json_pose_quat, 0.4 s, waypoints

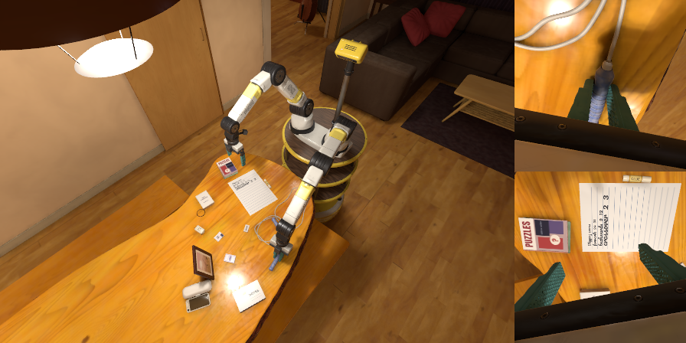R 633 -199 1020, 0 0 -100, 0 100 0, 110. L 835 310 768, 25 5 -97, -18 98 0, 22. Camera 1167 581 2104, -40 -46 -79, -70 71 -6
{"right": {"position": [0.633, -0.199, 1.020], "rotation": [0.001, 0.000, -1.000, 0.000], "gripper": 0.110}, "left": {"position": [0.835, 0.310, 0.768], "rotation": [0.130, -0.090, 0.987, 0.013], "gripper": 0.022}}

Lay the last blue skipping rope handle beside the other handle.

{"left": {"position": [0.816, 0.302, 0.840], "rotation": [0.111, -0.065, 0.992, 0.017], "gripper": 0.000}}
